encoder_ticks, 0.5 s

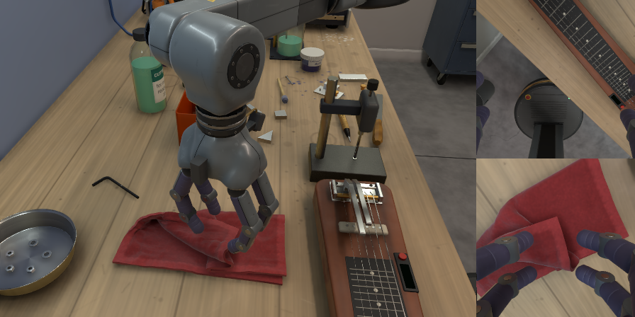R joints 58 64 -57 75 -104 90 79, 645 -450 67, -1 0 -100, -31 95 0, 46, tips 22 -32 176, 22 32 176, -22 32 176, -22 -32 176. L joints 101 20 -89 74 -82 97 -35, 616 -44 275, 0 0 -100, 0 -100 0, 151, tips 22 88 176, 22 -88 176, -22 -88 176, -22 88 176. Torso joints 612. Camera 885 -134 504, -50 -60 -62, -77 64 1
2703,2774,1405,2900,861,3076,2949,46,22,-32,176,22,32,176,-22,32,176,-22,-32,176,3192,2272,1033,2895,1121,3150,1654,151,22,88,176,22,-88,176,-22,-88,176,-22,88,176,612

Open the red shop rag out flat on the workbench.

2699,2775,1402,2886,865,3061,2834,46,22,-32,176,22,32,176,-22,32,176,-22,-32,176,3193,2272,1033,2895,1121,3150,1655,151,22,88,176,22,-88,176,-22,-88,176,-22,88,176,612
